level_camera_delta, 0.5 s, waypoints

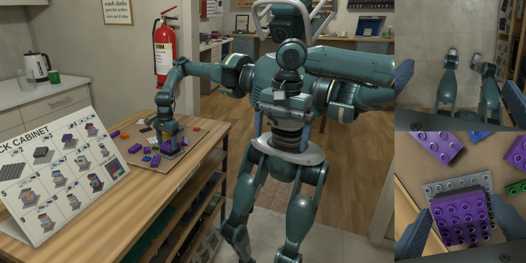R -139 557 1040, 0 100 0, -79 0 61, 73. L 204 311 606, 0 100 0, -77 0 64, 110. Base. Camera 613, -1 43 90, 100 1 0

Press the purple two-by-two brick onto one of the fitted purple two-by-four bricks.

R467459507500532500471 L500500500 B500500500
